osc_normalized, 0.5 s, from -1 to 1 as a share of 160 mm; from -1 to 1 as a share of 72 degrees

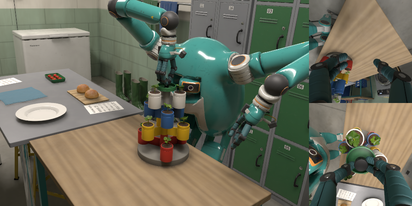R 337 30 339, 0 0 -100, 100 3 0, 22, tips 0 -20 146, 12 20 147, -12 19 146. L 379 365 201, 18 -40 -90, 91 42 0, 61, tips 0 40 146, 12 -39 147, -12 -39 147. Base. Camera 1285 720 675, -73 -58 -35, -63 78 3

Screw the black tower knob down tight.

[-0.005, 0.008, 0.002, -0.001, -0.001, -0.769, 0.88, 0.000, 0.000, 0.000, 0.000, 0.000, 0.000, 0.000, 0.000, 0.000, 0.000, 0.000, 0.000, 0.000, 0.000, 0.000, 0.02, 0.000, 0.000, 0.000, 0.000, 0.000, 0.000, 0.000, 0.000, 0.000, 0.000, 0.000, 0.000]
